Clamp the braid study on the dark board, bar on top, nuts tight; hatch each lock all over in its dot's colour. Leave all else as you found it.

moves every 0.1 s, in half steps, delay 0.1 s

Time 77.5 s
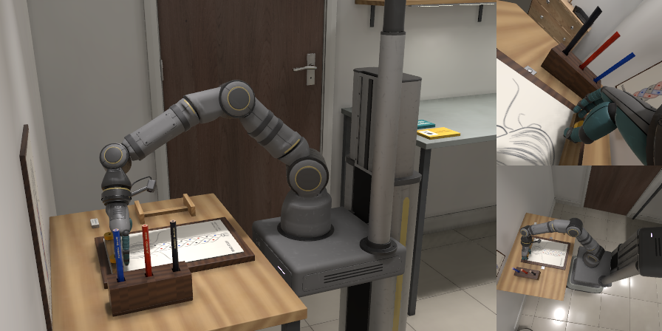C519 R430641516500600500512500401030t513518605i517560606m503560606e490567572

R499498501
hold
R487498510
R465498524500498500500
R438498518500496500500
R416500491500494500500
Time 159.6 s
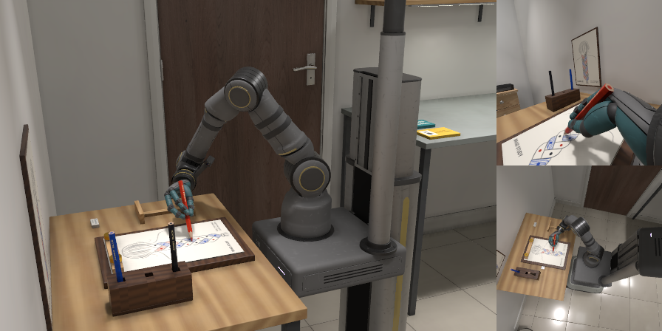C519 R460634555543552426427471438002t513531604i518544605m503548605e498561573

R501506501t497507498
R494504489
R486502472
R481502468
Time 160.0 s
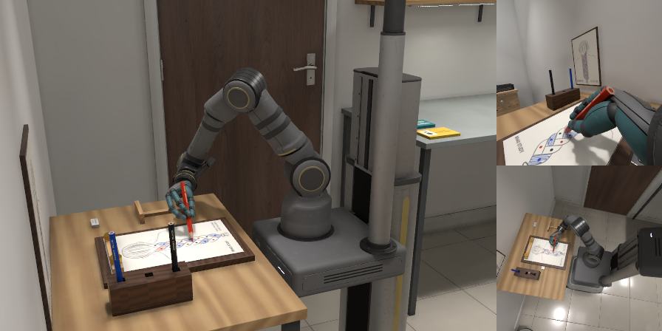C519 R461635556543552426427471438002t513531604i518543605m503548605e497562574

R483502472
R493502493
R504502513
R513500527
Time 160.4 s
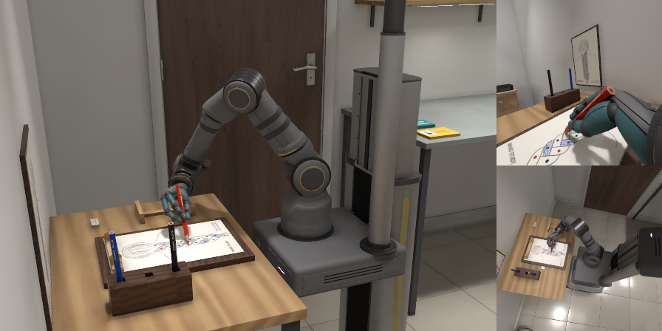C519 R458635552543551426427472438002t513531604i518543605m503548605e497562572

R515500534
R509500528
R500500517
R491500494
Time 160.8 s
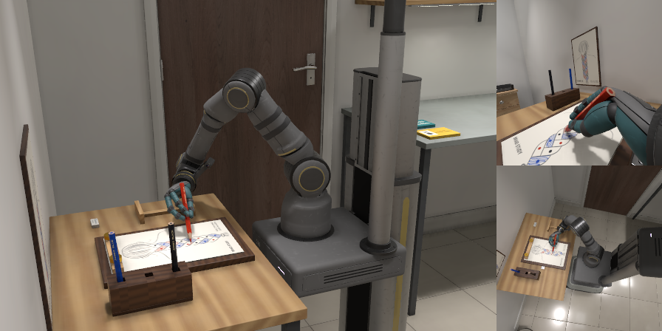C519 R460635556543551426427471438002t512531604i518544605m503549606e497562574

R486500478
R483500463
R481502459
R483500469
